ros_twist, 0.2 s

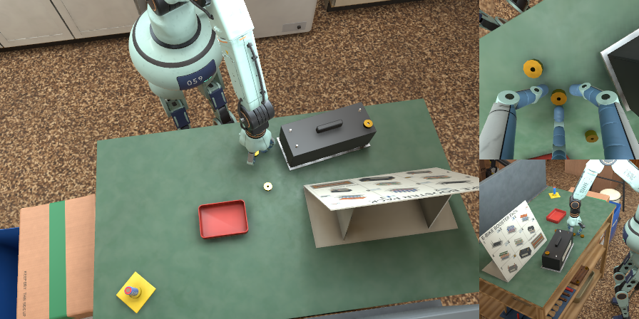R 439 22 17, 0 0 -100, 98 22 0, 39, tips 0 -28 147, 24 13 147, -24 14 147. Base. Camera 850 -241 1097, -35 18 -92, 51 86 -3

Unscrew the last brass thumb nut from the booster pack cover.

twist: {linear: {x: -0.001, y: -0.001, z: 0.039}, angular: {x: 0.00, y: 0.00, z: 0.00}}
gripper: {position: 0.039}
thumb: {thumb_x: 0.000, thumb_y: 0.000, thumb_z: 0.000}
index: {index_x: 0.000, index_y: 0.000, index_z: 0.000}
middle: {middle_x: 0.000, middle_y: 0.000, middle_z: 0.000}
cmd_vel: {linear: {x: 0.000, y: 0.000}, angular: {z: 0.00}}
